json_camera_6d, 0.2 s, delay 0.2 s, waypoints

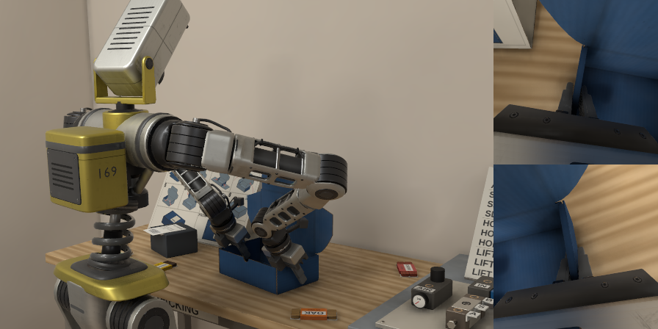R 140 300 1741, 44 75 50, 66 12 -75, 9. L -9 259 1913, 40 72 57, 65 22 -73, 12. Base. Camera 617, -2 -99 -17
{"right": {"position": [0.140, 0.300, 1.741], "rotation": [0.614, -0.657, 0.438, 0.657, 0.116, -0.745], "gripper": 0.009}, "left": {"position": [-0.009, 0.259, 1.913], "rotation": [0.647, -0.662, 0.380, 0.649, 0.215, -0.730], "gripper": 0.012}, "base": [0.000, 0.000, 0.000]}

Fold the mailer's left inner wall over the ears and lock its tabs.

{"right": {"position": [0.140, 0.306, 1.742], "rotation": [0.606, -0.668, 0.432, 0.656, 0.112, -0.747], "gripper": 0.008}, "left": {"position": [-0.009, 0.263, 1.913], "rotation": [0.642, -0.662, 0.386, 0.655, 0.214, -0.724], "gripper": 0.008}, "base": [-0.001, 0.000, 0.000]}
